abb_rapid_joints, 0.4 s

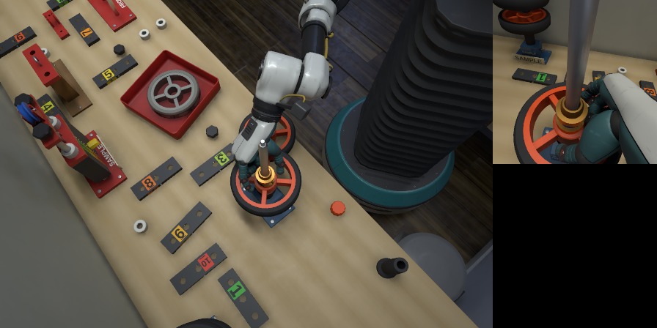R joints 7 38 102 26 -61 63, 528 -420 937, 35 37 -86, 73 -69 0, 39, tips 15 9 124, 15 84 126, 6 43 70, -10 40 60, -22 40 55. Torso joints 389. Base. Camera 749 -342 1626, -33 -17 -93, -28 96 -8
MoveAbsJ [7.2,38.5,101.8,26.0,-60.6,63.2], vmax, fine, tool0;
g_MoveTo 39.2;
Set_thumb [14.8,9.2,124.2];
Set_index [14.8,83.7,125.7];
Set_middle [6.4,43.2,70.0];
Set_ring [-9.9,40.4,60.5];
Set_little [-21.8,40.0,55.1];
Set_torso [388.6];
Set_base [0.0,0.0,0.0];

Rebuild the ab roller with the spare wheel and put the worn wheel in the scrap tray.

MoveAbsJ [7.6,40.9,104.9,26.2,-64.0,67.1], vmax, fine, tool0;
g_MoveTo 38.3;
Set_thumb [14.8,10.1,124.2];
Set_index [14.8,84.4,125.7];
Set_middle [6.4,43.2,73.9];
Set_ring [-10.1,40.5,65.2];
Set_little [-21.7,39.8,57.9];
